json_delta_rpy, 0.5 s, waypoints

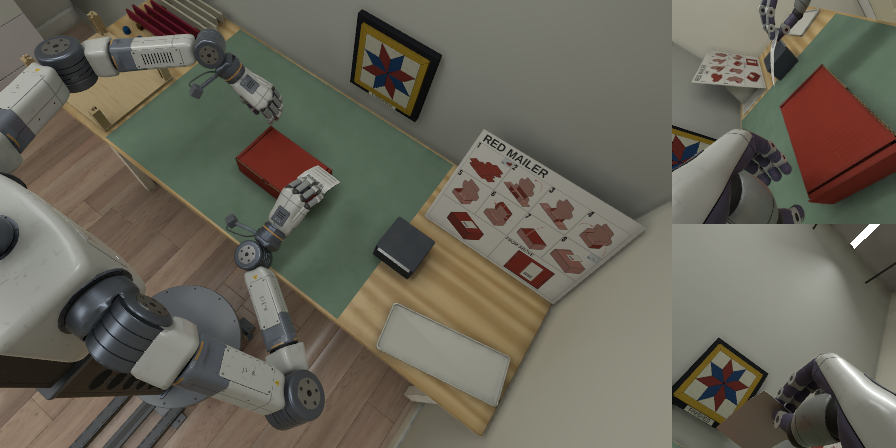R 535 -215 990, 93 -3 -36, 36 -1 93, 0, tips 15 43 123, 21 54 125, 4 53 125, -12 49 121, -27 52 110. L 648 40 943, 21 0 -98, -7 100 -2, 35, tips 15 -22 125, 21 -72 125, 4 -72 125, -12 -73 122, -28 -75 110. Base. Camera 178 -510 1837, 34 20 -92, 60 -80 5

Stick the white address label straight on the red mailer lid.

{"right": {"position": {"x": 22.7, "y": 103.9, "z": -18.6}, "rotation": {"roll": 0.0, "pitch": -0.7, "yaw": -0.2}, "thumb": {"thumb_x": 1.8, "thumb_y": 12.1, "thumb_z": -4.6}, "index": {"index_x": -1.0, "index_y": -9.0, "index_z": -3.0}, "middle": {"middle_x": 0.2, "middle_y": -4.3, "middle_z": -1.9}, "ring": {"ring_x": 0.0, "ring_y": -0.2, "ring_z": -0.1}, "little": {"little_x": 0.0, "little_y": -0.1, "little_z": 0.0}}, "left": {"position": {"x": 0.2, "y": 0.1, "z": -0.3}, "thumb": {"thumb_x": -0.3, "thumb_y": -0.8, "thumb_z": -0.1}, "index": {"index_x": 0.0, "index_y": -0.1, "index_z": 0.0}, "middle": {"middle_x": 0.0, "middle_y": -0.1, "middle_z": 0.0}, "ring": {"ring_x": 0.0, "ring_y": -0.2, "ring_z": 0.0}, "little": {"little_x": 0.1, "little_y": 0.0, "little_z": 0.0}}, "base": {"forward": -0.2, "left": 0.0, "turn_left": 0.0}}
